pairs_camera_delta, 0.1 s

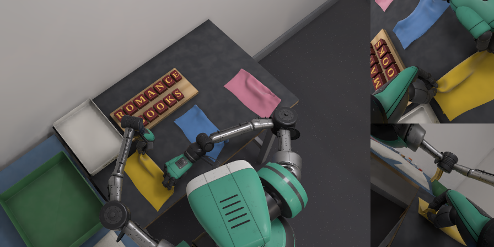R -59 241 1540, -37 68 64, -69 27 -68, 0, tips 16 43 122, 23 55 126, 6 53 124, -10 43 56, -22 42 51. L -182 113 1606, -37 68 64, -69 26 -68, 0, tips 16 -45 122, 25 -56 126, 6 -58 123, -10 -43 56, -22 -42 51. Base. Camera 1520, -4 -44 -90

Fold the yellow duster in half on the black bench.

R: position x=+3 y=-1 z=+5 rotation rx=-0.2 ry=-0.3 rz=+0.1 thumb thumb_x=+0 thumb_y=+13 thumb_z=-6 index index_x=-2 index_y=-12 index_z=-5 middle middle_x=-1 middle_y=-8 middle_z=-4 ring ring_x=+0 ring_y=-1 ring_z=+0 little little_x=+1 little_y=-1 little_z=+0 | L: position x=+3 y=+0 z=+4 rotation rx=+0.0 ry=-0.1 rz=+0.1 thumb thumb_x=+1 thumb_y=-11 thumb_z=-5 index index_x=-3 index_y=+11 index_z=-4 middle middle_x=+0 middle_y=+2 middle_z=-2 ring ring_x=+0 ring_y=+0 ring_z=-1 little little_x=+0 little_y=+0 little_z=+0 | base forward=+0 left=+0 turn_left=+0.0
